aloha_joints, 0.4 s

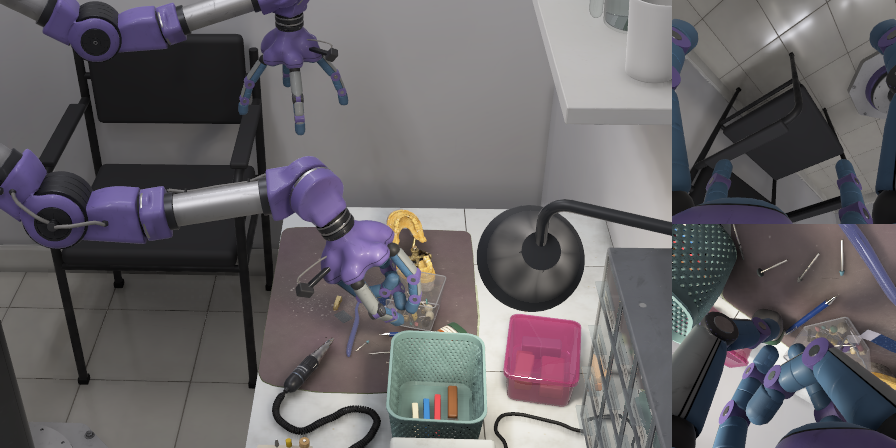R joints 39 10 58 21 -78 -52, 826 -414 81, 50 -19 -85, 34 94 0, 20, tips 0 -20 179, -26 0 113, 0 20 179, -22 0 179. L joints 49 0 55 48 -131 138, 736 258 130, 0 0 -100, 0 -100 0, 195, tips 0 110 179, 110 0 179, 0 -110 179, -110 0 179. Camera 533 -1718 1186, 12 81 -57, 99 -16 -2
[0.850, 0.000, 0.964, 0.830, -2.283, 2.400, 1.00, 0.000, 0.110, 0.179, 0.110, 0.000, 0.179, 0.000, -0.110, 0.179, -0.110, 0.000, 0.179, 0.679, 0.174, 1.011, 0.369, -1.363, -0.904, 0.10, 0.000, -0.020, 0.179, -0.026, 0.000, 0.113, 0.000, 0.020, 0.179, -0.022, 0.000, 0.179]

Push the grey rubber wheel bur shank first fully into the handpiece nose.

[0.850, 0.000, 0.965, 0.830, -2.285, 2.401, 1.00, 0.000, 0.110, 0.179, 0.110, 0.000, 0.179, 0.000, -0.110, 0.179, -0.110, 0.000, 0.179, 0.701, 0.174, 0.885, 0.181, -1.250, -0.682, 0.10, 0.000, -0.019, 0.179, -0.026, 0.000, 0.113, 0.000, 0.020, 0.179, -0.022, 0.000, 0.179]
